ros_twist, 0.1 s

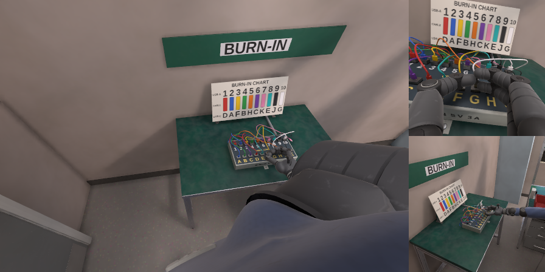R 392 -733 88, 88 -41 -23, -41 -91 7, 0, tips 0 -13 159, 15 3 158, -15 12 161. Base. Head -35 50. Camera 112 -52 955, 53 -36 -77, -57 -82 0

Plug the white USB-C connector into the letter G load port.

twist: {linear: {x: 0.005, y: -0.008, z: -0.008}, angular: {x: 0.00, y: 0.00, z: 0.00}}
gripper: {position: 0.000}
thumb: {thumb_x: 0.000, thumb_y: 0.000, thumb_z: 0.000}
index: {index_x: 0.000, index_y: 0.000, index_z: 0.000}
middle: {middle_x: 0.000, middle_y: 0.000, middle_z: 0.000}
cmd_vel: {linear: {x: 0.000, y: 0.000}, angular: {z: 0.00}}
head: {pan: 0.00, tilt: 0.00}
